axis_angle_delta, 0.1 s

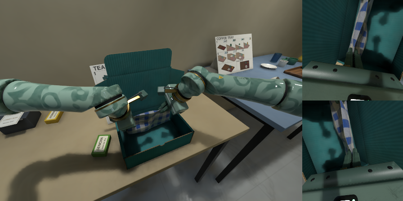R 589 -50 120, 30 44 -85, 82 34 46, 4. L 534 83 119, 51 -10 -85, -82 -34 -46, 4. Base. Head 0 38. Camera 203 0 472, 79 0 -61, 0 -100 0

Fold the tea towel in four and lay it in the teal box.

right position: -2.3 -1.0 -2.6; rotation: -0.41 0.91 0.00 6.1; gripper: 0.1
left position: -2.3 -1.0 -2.6; rotation: -0.41 0.91 0.00 6.1; gripper: 0.1
base: 0.0 0.0 0.0
